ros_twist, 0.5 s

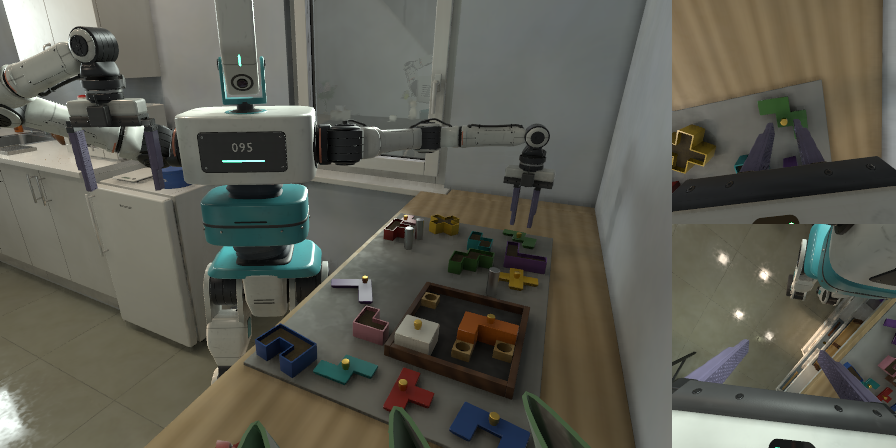R 284 -215 304, 0 0 -100, 0 100 0, 128. L -48 777 71, 1 0 -100, 53 85 0, 36. Base. Camera 1077 215 537, -92 0 -38, 1 100 -1

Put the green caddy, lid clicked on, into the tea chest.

right_twist: {linear: {x: 0.000, y: 0.000, z: 0.000}, angular: {x: 0.00, y: 0.00, z: 0.00}}
right_gripper: {position: 0.128}
left_twist: {linear: {x: 0.001, y: 0.001, z: -0.019}, angular: {x: 0.00, y: 0.00, z: 0.00}}
left_gripper: {position: 0.036}
cmd_vel: {linear: {x: 0.000, y: 0.000}, angular: {z: 0.000}}
